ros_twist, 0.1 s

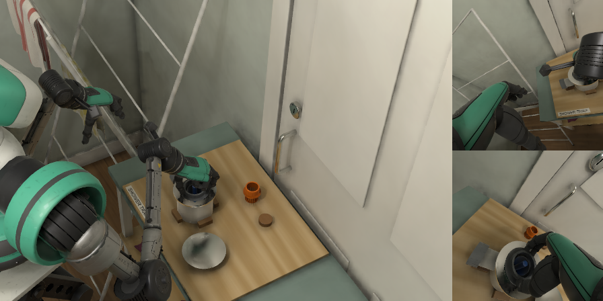R 473 -141 113, 1 1 -100, 87 -50 0, 52, tips 14 14 124, 24 81 125, 6 81 125, -10 43 56, -22 42 51. L 360 57 291, 0 0 -100, -100 0 0, 96, tips 15 12 123, 21 -106 124, 4 -106 125, -13 -107 122, -28 -104 102. Base. Camera -467 -970 1621, 53 41 -74, 64 -77 3

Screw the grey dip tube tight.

right_twist: {linear: {x: -0.001, y: -0.003, z: 0.023}, angular: {x: 0.00, y: 0.00, z: 0.00}}
right_gripper: {position: 0.037}
right_thumb: {thumb_x: -0.017, thumb_y: -0.070, thumb_z: 0.016}
right_index: {index_x: -0.003, index_y: 0.041, index_z: 0.008}
right_middle: {middle_x: 0.001, middle_y: 0.031, middle_z: 0.006}
right_ring: {ring_x: 0.000, ring_y: 0.000, ring_z: 0.000}
right_little: {little_x: 0.000, little_y: 0.000, little_z: 0.000}
left_twist: {linear: {x: 0.000, y: 0.000, z: 0.000}, angular: {x: 0.00, y: 0.00, z: 0.00}}
left_gripper: {position: 0.096}
left_thumb: {thumb_x: 0.000, thumb_y: 0.000, thumb_z: 0.000}
left_index: {index_x: 0.000, index_y: 0.000, index_z: 0.000}
left_middle: {middle_x: 0.000, middle_y: 0.000, middle_z: 0.000}
left_ring: {ring_x: 0.000, ring_y: 0.000, ring_z: 0.000}
left_little: {little_x: 0.000, little_y: 0.000, little_z: 0.000}
cmd_vel: {linear: {x: 0.000, y: 0.000}, angular: {z: 0.00}}
